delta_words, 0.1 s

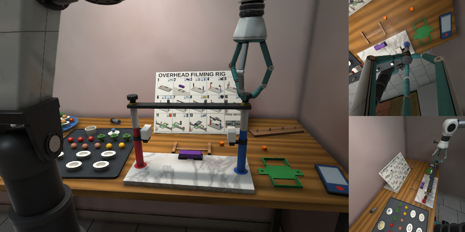R 195 179 617, 0 100 0, 45 0 -89, 28, tips 0 -21 198, 18 10 199, -17 10 199. Base. Camera 1253, -2 35 93, 100 5 0

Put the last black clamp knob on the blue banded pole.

R away 1 cw 34 close 15t500511497i483491494m516490494 B500500500
